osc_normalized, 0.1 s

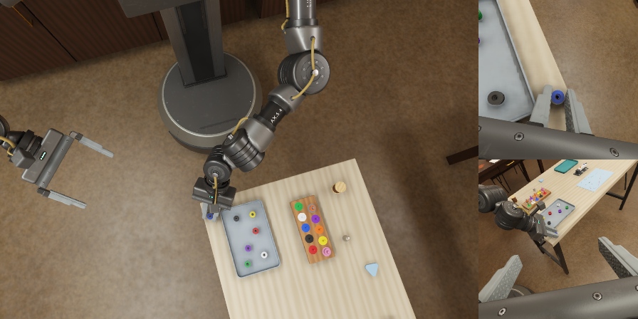R 521 -321 287, 52 62 -58, 77 -63 2, 110. L 647 -119 16, 51 -33 -80, -55 -84 0, 20. Camera 720 -56 977, -22 7 -97, 28 96 0

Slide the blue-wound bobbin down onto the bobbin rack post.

[0.000, 0.000, 0.000, 0.000, 0.000, 0.000, -1.00, 0.001, -0.002, 0.014, 0.000, 0.000, 0.000, 1.00]
